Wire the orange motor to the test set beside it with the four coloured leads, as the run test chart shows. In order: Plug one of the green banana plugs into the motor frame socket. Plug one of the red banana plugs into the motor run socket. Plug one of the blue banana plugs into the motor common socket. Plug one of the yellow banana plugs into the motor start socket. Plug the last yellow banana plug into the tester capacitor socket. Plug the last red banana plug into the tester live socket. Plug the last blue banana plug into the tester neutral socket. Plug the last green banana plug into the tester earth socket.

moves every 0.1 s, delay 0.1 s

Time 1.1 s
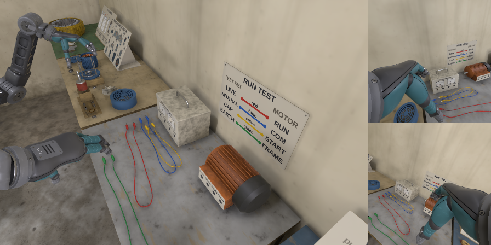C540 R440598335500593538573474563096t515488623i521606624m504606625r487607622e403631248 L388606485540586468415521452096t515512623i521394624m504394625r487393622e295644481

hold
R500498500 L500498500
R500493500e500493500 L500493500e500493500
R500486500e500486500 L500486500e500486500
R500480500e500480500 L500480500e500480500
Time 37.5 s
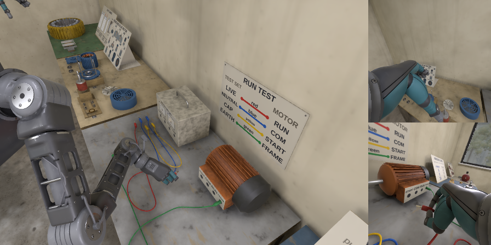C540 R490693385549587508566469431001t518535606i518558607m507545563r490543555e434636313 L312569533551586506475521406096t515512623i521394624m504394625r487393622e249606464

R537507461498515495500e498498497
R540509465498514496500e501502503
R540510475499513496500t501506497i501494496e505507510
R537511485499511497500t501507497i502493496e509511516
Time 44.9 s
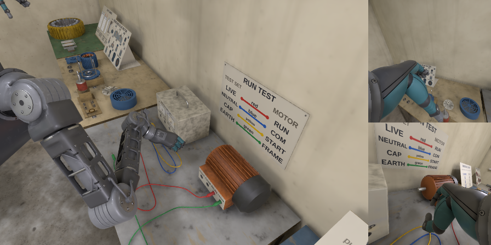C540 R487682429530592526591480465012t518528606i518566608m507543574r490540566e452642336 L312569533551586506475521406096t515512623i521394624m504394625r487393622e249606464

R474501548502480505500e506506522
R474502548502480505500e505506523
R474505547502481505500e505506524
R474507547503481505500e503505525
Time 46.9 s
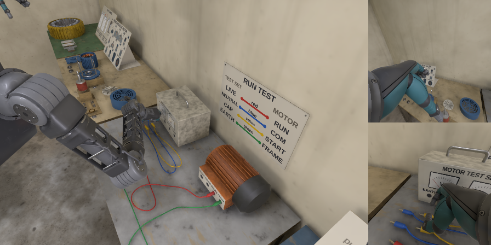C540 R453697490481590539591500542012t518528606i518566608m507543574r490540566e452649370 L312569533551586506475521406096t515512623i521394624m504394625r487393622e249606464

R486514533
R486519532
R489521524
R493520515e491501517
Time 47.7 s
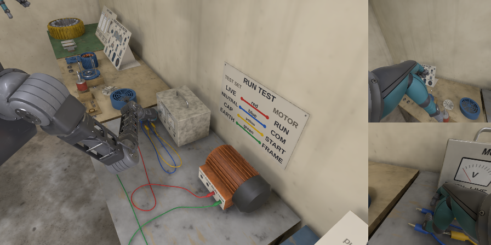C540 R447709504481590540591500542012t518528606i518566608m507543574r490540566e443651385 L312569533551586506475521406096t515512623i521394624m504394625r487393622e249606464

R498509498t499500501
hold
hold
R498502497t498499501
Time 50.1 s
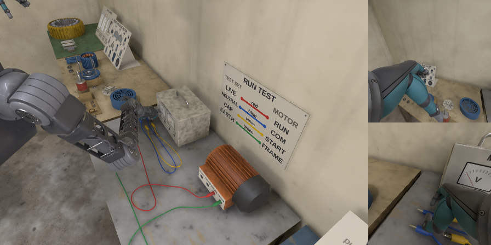C540 R447709505482592536589500545012t518528606i518566608m507543574r490540566e444651387 L312569533551586506475521406096t515512623i521394624m504394625r487393622e249606464

R499510499
Rt499500501
hold
hold
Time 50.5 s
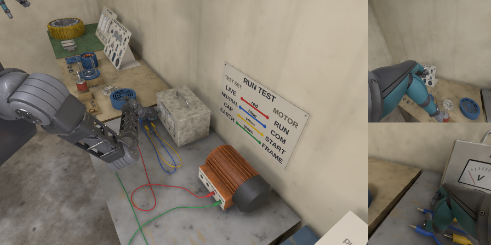C540 R447709506482591536589500545011t519528606i518565608m507543574r490540566e443651387 L312569533551586506475521406096t515512623i521394624m504394625r487393622e249606464

R499502496t498499501
R500494495
R502483490t497499500e511498490
R507474486t499500500
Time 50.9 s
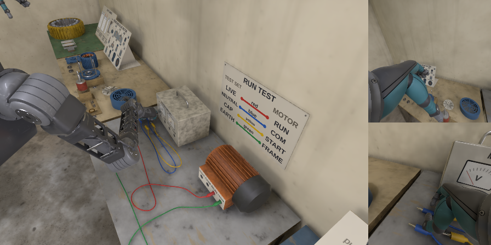C540 R447708504482592535589500545012t517528607i518566608m507543574r490540566e443651386 L312569533551586506475521406096t515512623i521394624m504394625r487393622e249606464

R509475483
R509481482t501500500
R507487484
R506492487
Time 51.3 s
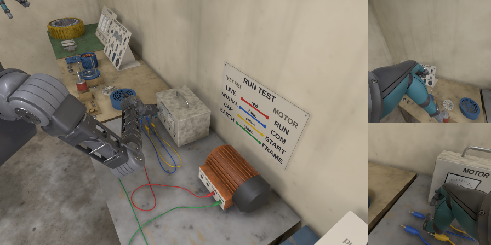C540 R450699497482592536589500545012t517528607i518566608m507543574r490540566e449650379 L312569533551586506475521406096t515512623i521394624m504394625r487393622e249606464

R503496493
R501499497
hold
hold
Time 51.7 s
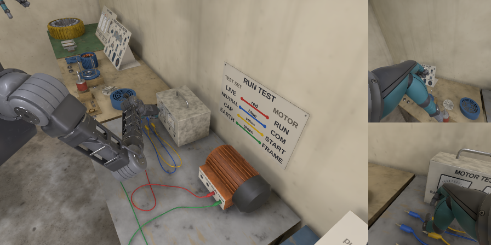C540 R451697495482592536589500545012t517528607i518566608m507543574r490540566e451649376 L312569533551586506475521406096t515512623i521394624m504394625r487393622e249606464

R497505507499500499500
R493510515498501499500
R490516519498501499500
R491519517498501499500
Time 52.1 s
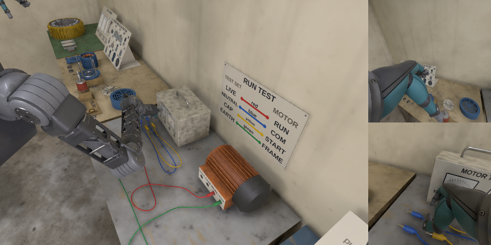C540 R449700499483592534590500544012t517528607i518566608m507543574r490540566e449650379 L312569533551586506475521406096t515512623i521394624m504394625r487393622e249606464

R495520511498501499500
R497517507
R499515504
R499514501
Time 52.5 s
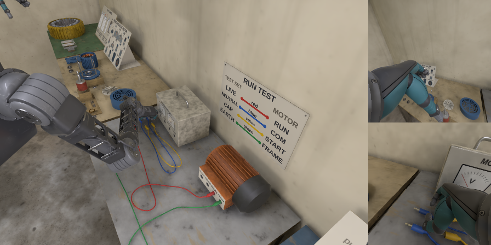C540 R447707503484593532590500544012t517528607i518566608m507543574r490540566e444651386 L312569533551586506475521406096t515512623i521394624m504394625r487393622e249606464

R500511500
R500509499
R499509499e501499501
hold
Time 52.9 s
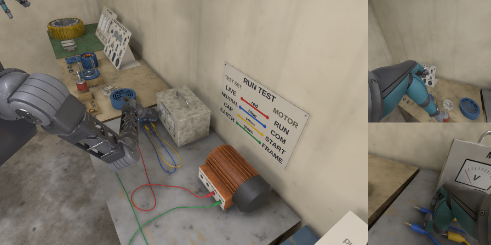C540 R448710503484593533590500544012t517528606i518566608m507543574r490540566e444651387 L312569533551586506475521406096t515512623i521394624m504394625r487393622e249606464

hold
hold
R497508498t500502499i500498499
R496508498t501505498i501495498m500500498r500501498
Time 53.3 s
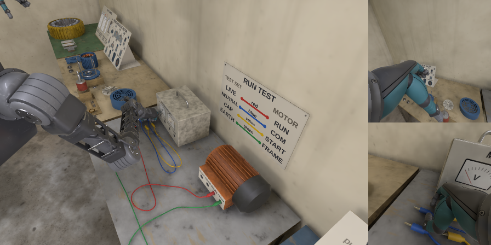C540 R448710503484593533590500544011t517528606i518565608m507543574r490540566e444650387 L312569533551586506475521406096t515512623i521394624m504394625r487393622e249606464

Rt501508497i501492497m500500497r500500497
Rt501510497i502491496m500500497
R500500499i501493497m500500497r500500497
R499499499t500503500i500497500m500500497r500500497
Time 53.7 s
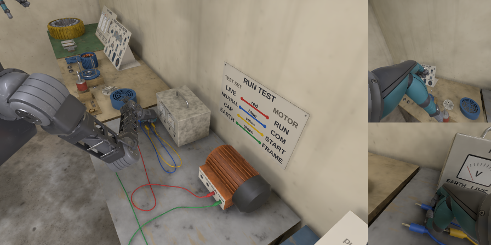C540 R447712503484593532590500544000t518536604i519559605m507543571r490540563e443651387 L312569533551586506475521406096t515512623i521394624m504394625r487393622e249606464

R499496500t500500501i500499501m500500497
R500492500m500500497r500501497
R501486500t500503499i500496499m500500497
R501483500m500500497r500501497
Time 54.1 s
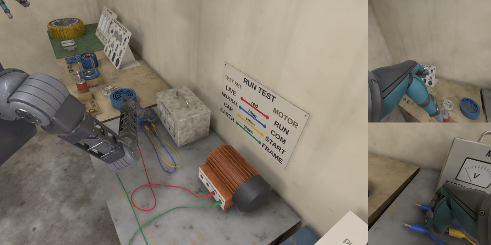C540 R447709503484593533590500544002t518535605i519559607m507543567r490541559e444651387 L312569533551586506475521406096t515512623i521394624m504394625r487393622e249606464

R500488500t500504499m500500497r500501497
Ri501496499m500501498
Rr500501499
Rt501505498m500502499r500501499
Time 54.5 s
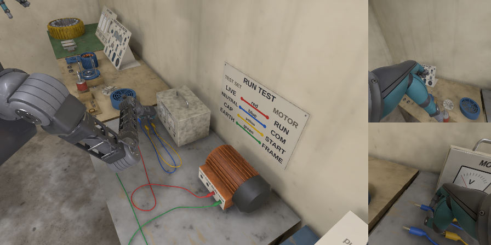C540 R447706503485593532590500544001t518535606i519558607m507544563r490542556e445650386 L312569533551586506475521406096t515512623i521394624m504394625r487393622e249606464

R500499499
R503493493500503499500
R507487483500506498500
R511482470499510498500
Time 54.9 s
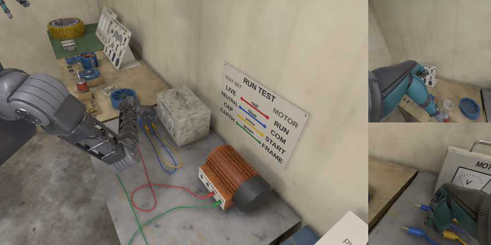C540 R448703500487593533592499540001t518536606i519558607m507545563r490543555e445651383 L312569533551586506475521406096t515512623i521394624m504394625r487393622e249606464

R515480460499513497500e508501472
R516480455499515496500t501506497i501495497e508501469
R518482454499516495500t501507497i501494497e506500469
R518487453498516496500t501508496i501493496e503500469
